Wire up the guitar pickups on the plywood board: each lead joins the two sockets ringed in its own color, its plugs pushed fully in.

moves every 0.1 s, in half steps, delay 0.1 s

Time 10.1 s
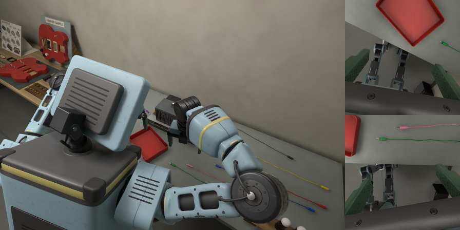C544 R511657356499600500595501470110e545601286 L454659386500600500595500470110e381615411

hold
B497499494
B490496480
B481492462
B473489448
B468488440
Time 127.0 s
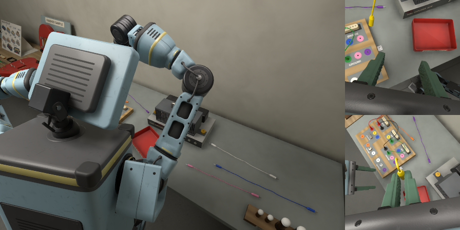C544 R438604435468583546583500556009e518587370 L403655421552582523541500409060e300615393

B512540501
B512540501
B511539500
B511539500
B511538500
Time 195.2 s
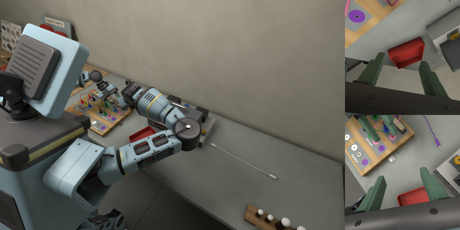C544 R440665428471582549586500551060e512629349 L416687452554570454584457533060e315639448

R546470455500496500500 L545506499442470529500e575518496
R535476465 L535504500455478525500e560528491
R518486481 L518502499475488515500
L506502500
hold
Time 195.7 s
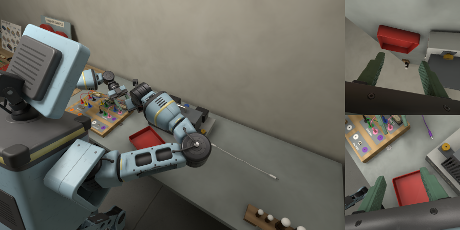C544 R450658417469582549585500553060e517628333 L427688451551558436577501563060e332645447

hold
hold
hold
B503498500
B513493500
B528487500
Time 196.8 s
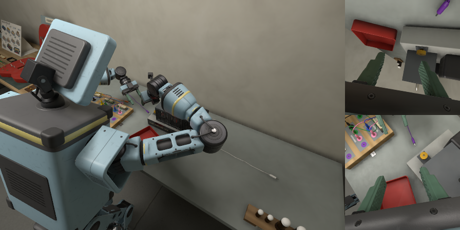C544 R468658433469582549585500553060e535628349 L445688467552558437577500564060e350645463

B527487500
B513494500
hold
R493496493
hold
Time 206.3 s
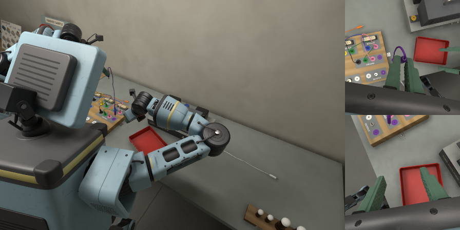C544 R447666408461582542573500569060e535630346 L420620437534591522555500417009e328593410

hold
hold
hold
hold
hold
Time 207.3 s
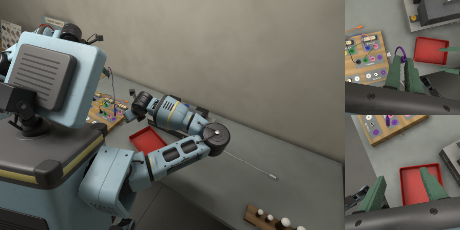C544 R447666408461582542573500569060e535630346 L420620437534591522555500417009e328593410

hold
hold
hold
hold
hold
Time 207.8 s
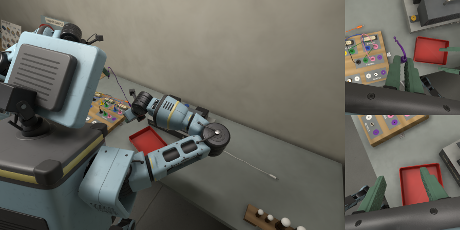C544 R447666408461582542573500569060e535630346 L420620437534591522555500417009e328593410

hold
hold
hold
hold
hold
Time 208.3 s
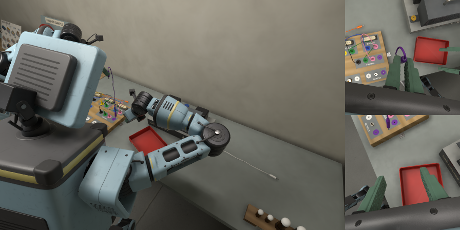C544 R447666408461582542573500569060e535630346 L420620437534591522555500417009e328593410

hold
hold
hold
hold
hold
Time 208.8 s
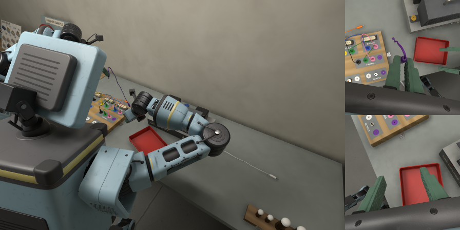C544 R447666408461582542573500569060e535630346 L420620437534591522555500417009e328593410

hold
hold
hold
hold
hold
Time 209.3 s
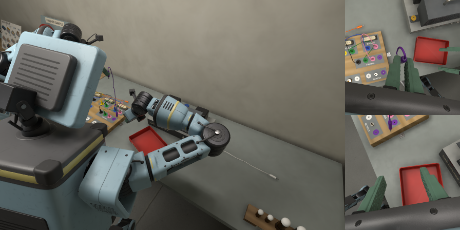C544 R447666408461582542573500569060e535630346 L420620437534591522555500417009e328593410

hold
hold
hold
hold
hold
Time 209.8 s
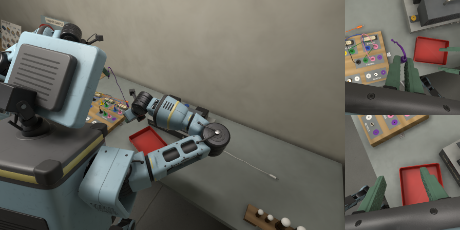C544 R447666408461582542573500569060e535630346 L420620437534591522555500417009e328593410

hold
hold
hold
hold
hold
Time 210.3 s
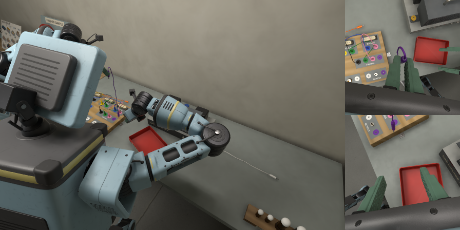C544 R447666408461582542573500569060e535630346 L420620437534591522555500417009e328593410

hold
hold
hold
hold
hold
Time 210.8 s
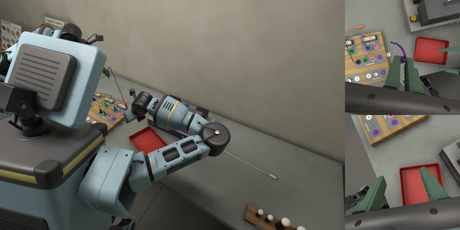C544 R447666408461582542573500569060e535630346 L420620437534591522555500417009e328593410

hold
hold
hold
hold
hold
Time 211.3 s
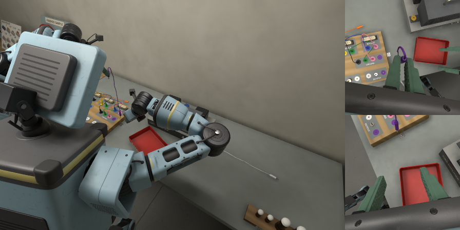C544 R447666408461582542573500569060e535630346 L420620437534591522555500417009e328593410

hold
hold
hold
hold
hold
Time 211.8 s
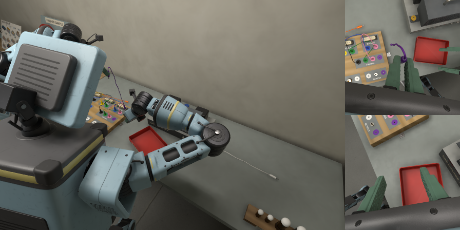C544 R447666408461582542573500569060e535630346 L420620437534591522555500417009e328593410

hold
hold
hold
hold
hold
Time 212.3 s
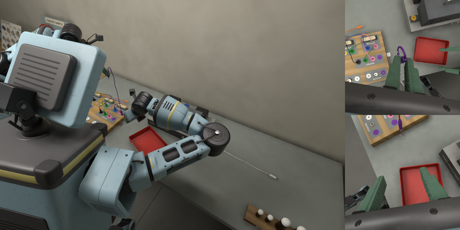C544 R447666408461582542573500569060e535630346 L420620437534591522555500417009e328593410

hold
hold
hold
hold
hold
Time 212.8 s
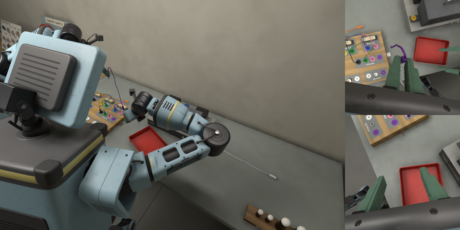C544 R447666408461582542573500569060e535630346 L420620437534591522555500417009e328593410

hold
hold
hold
hold
hold
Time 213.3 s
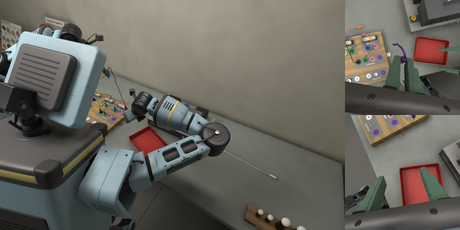C544 R447666408461582542573500569060e535630346 L420620437534591522555500417009e328593410

hold
hold
hold
hold
hold
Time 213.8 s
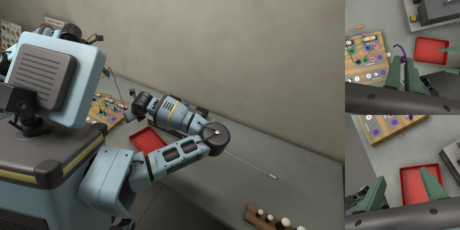C544 R447666408461582542573500569060e535630346 L420620437534591522555500417009e328593410

hold
hold
hold
hold
hold
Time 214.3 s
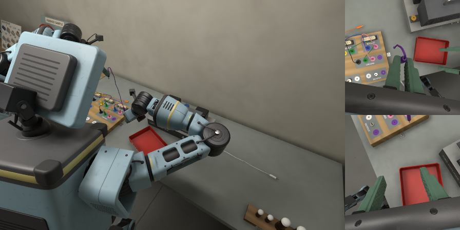C544 R447666408461582542573500569060e535630346 L420620437534591522555500417009e328593410

hold
hold
hold
hold
hold
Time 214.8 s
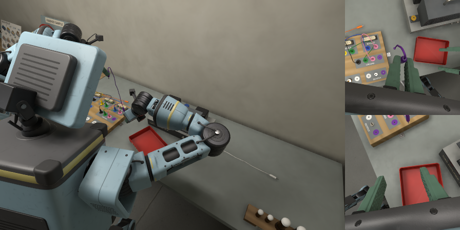C544 R447666408461582542573500569060e535630346 L420620437534591522555500417009e328593410

hold
hold
hold
hold
hold
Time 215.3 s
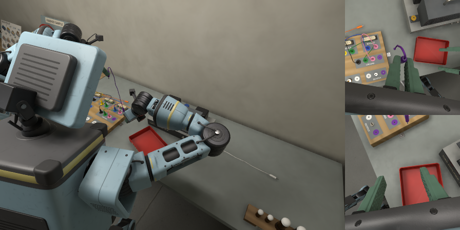C544 R447666408461582542573500569060e535630346 L420620437534591522555500417009e328593410

R487512521500500500490
R473524544
R461536566
R452542580
R447546587
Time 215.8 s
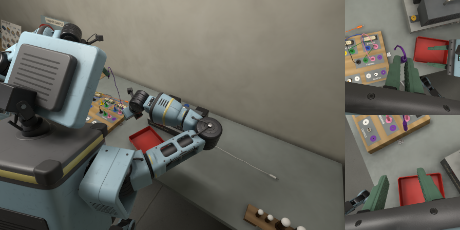C544 R440672418461582541573500569050e530632355 L420620437534591522555500417009e328593410

R446546589501500501490
R449542583e442518564
R452540575500500500500
R460530559
R467524547
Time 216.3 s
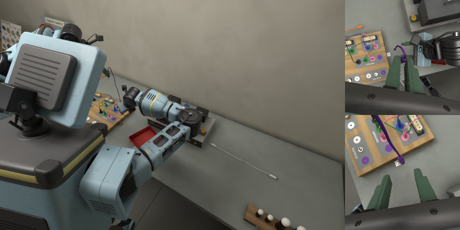C544 R427683440461582541572500569040e515638373 L420620437534591522555500417009e328593410

R476518536501500501500
R482512525
R491506514
hold
R500500500
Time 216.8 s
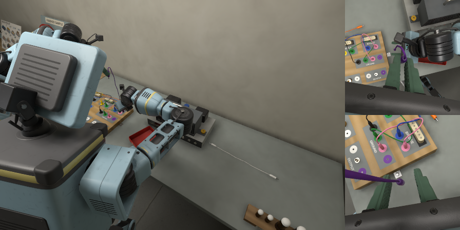C544 R422687447460582541572500569040e507641379 L420620437534591522555500417009e328593410

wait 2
R502500493
R503498486
hold
R499500496500500500460
hold
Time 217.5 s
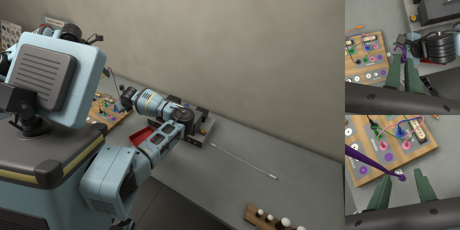C544 R422687445460582542572500569040e509641379 L420620436534591522555500417009e328593410

hold
hold
hold
hold
L497504500
L485526498500506497500
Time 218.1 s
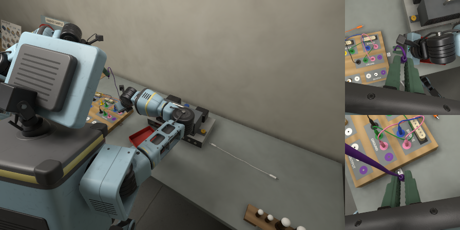C544 R422687445460582542572500569009e508641379 L420620437534591522555500417009e328593410

L469554496502512496500
L455580496502520493500
L445594494500524492500e412566508
L439602494502524490500e408570498
R499500501 L438604492505524490500e408572490
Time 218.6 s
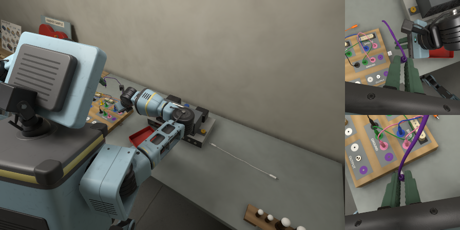C544 R422687445460582542572500569009e508641379 L411635436541589518544498410009e313604412

R484502506500502500500 L439608491505524490500
R466500513500504500500 L441606492503524492500
R448500518500506500500 L445604494503522492500
R436502522500508500500 L454600494503518492500
R430508524500510500500e434498537 L466594496504512493500e457550474
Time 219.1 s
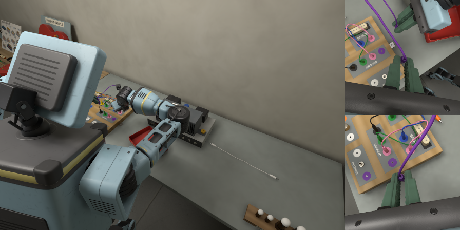C544 R416687447461582542574500567009e503641383 L395664434552585511523499403009e291625408

R434516523500508500500 L476590498504508496500e471540481
R448532518500506500500 L483588499501506499500e483538488
R466546513500504500500 L492582500e492536494
R484548506 L496578501e499532499
R497544503 L500574500500500500500e501530499
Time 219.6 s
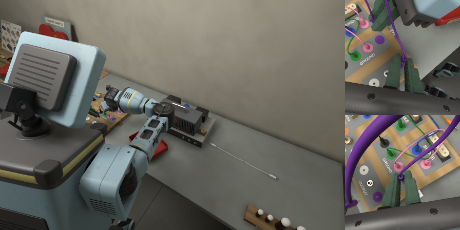C544 R400694453464582545578500562009e487644390 L388688433556582508515500401009e284637403

R500538500500502500500 L500560500e503526500
R499528501 L500546500e503520500
R500518500 L500528500e503512500
hold
R501500499 L500500500
